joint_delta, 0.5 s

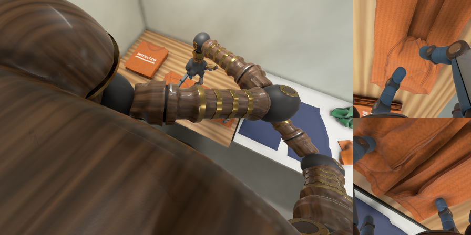R joints 38 55 -101 100 54 -86 55, 593 -71 824, 0 1 -100, 98 19 0, 153, tips 0 -88 182, 136 0 166, 0 84 183, -136 0 166. L joints -55 83 108 119 -74 -78 3, 563 256 969, 0 0 -100, -34 -94 0, 39, tips 0 30 179, 146 0 158, 0 -29 179, -146 0 158. Torso joints 441. Base. Head 38 70. Camera 80 31 1658, 26 21 -94, 61 -79 0

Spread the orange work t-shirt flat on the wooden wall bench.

R493500505488504501494504t500500497i493500504m500504496r508500504 L500500500500500500500501t500500500i500500500m500500500r500500500 B500500500
